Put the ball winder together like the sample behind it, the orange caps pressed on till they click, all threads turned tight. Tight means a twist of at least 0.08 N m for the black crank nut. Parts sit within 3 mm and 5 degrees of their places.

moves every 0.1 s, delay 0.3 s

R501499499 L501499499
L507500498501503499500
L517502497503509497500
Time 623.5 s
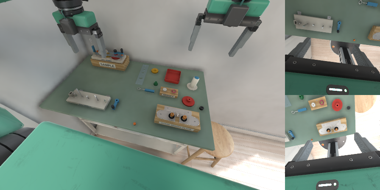C552 R556552332500600499596500471110e630514279 L452561346501600499596499471110e368521309 E516552

L530505496505516495500
L543508494507522493500
L551510492508526491500e517493516
L552510490508527489500e517495516
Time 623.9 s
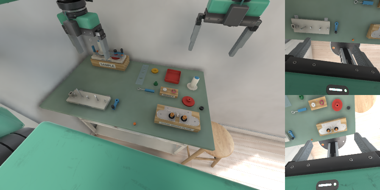C552 R556552332500600499596500471110e630514279 L456562345503600501594498465110e370521310 E516552

R500499498 L553509488508528487500e516499517
L552510486508528486500e515503518
L552510485509527484500e514507518
L552510483509527483500e514511519
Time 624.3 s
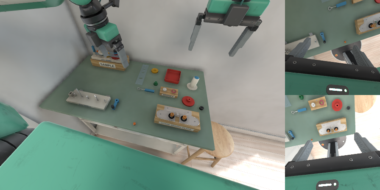C552 R556552332500600499596500471110e629514279 L479567342520598509570492429110e376518317 E516552

L551511480509527481500e513516519
L550511478508527478500e513522520
L548511475507525476500e511526521
L546511472506524474500e511533522
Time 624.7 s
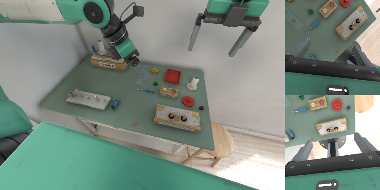C552 R556552332500600499596500471110e630514279 L502572335546588508533491406110e383520325 E516552

L542511471504522472500e510539521
L536511470502518471500e510545519
L528510472499514472500e507548516
L519508476497510476500e506545511
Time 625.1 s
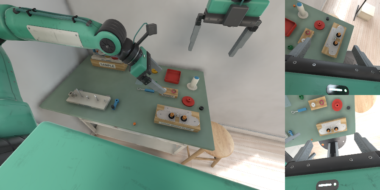C552 R556552332500600499596500471110e630514279 L522577324575566492493496400110e389531334 E516552

L514507478497507479500
L511507481496504482500
L507506484495502485500
L503505486495501487500
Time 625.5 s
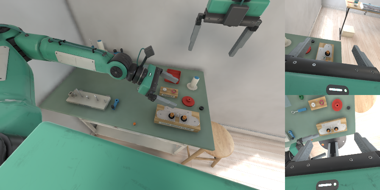C552 R556552332500600499596500471110e630514278 L533581315590537477475500403110e392549341 E516552

L502505487495501488500
L502505487495501488500
L501506488495500488500
L497507488494498488500
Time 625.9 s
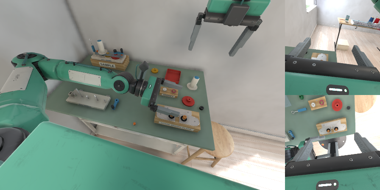C552 R556552332500600499596500471110e629514279 L536584307595510471471501404110e393573340 E516552

L495507488492497489500
L494507488492497489500
L494508489492497489500
L491509489492496489500
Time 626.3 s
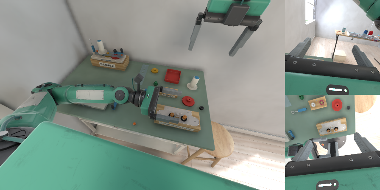C552 R556552332500600499596500471110e629514278 L535587303596491472472498404110e392604329 E516552

L487510490492494489500
L484511490492493489500
L483512490491493490500
L482513491492492490500
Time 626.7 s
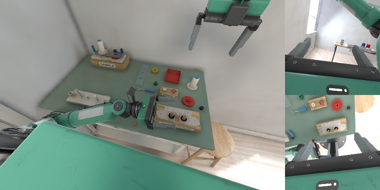C552 R556552332500600499596500471110e629514279 L532590299594474478475492404110e392631304 E516552

L479515491493489489500e507514405
L475517491494487489500e510503401
L473518489496486489500e517494397
L471521486499482488500e528484393
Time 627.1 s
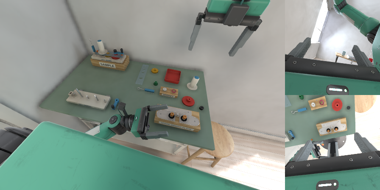C552 R556552333500600499596500471110e630514279 L523596296589456495485482403110e393646266 E516552

L471522483503478488500
L476521480507477490500
L482518480509479492500
L489512484508485494500
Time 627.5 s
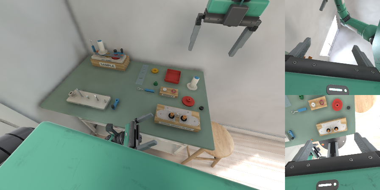C552 R556552333500600499596500471110e630514279 L511605291579441518507480402110e400643221 E516552

L495507489506491496500
L498502495503496498500
hold
L500499499
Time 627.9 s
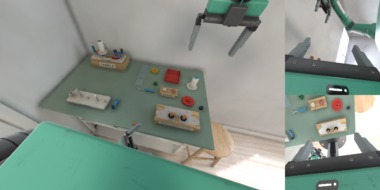C552 R556552333500600499596500471110e629514280 L503612284565430531532489406110e416633192 E516552

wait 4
L499499498
hold
L500499499
hold
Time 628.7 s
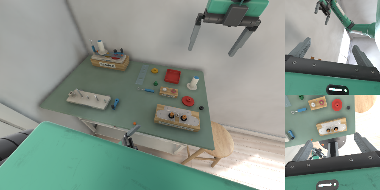C552 R556552333500600499596500471110e629514280 L503612283563429531534490407110e418632190 E516552

hold
B500504500
B499514501
B498527502
B498540503
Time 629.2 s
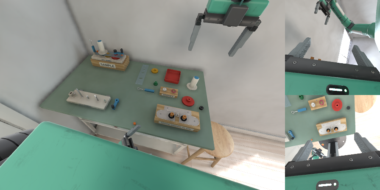C552 R556552333500600499596500471110e629514280 L503612283563429531534490407110e418632190 E516552

B498550504
B497557505
B496560505
B496562505
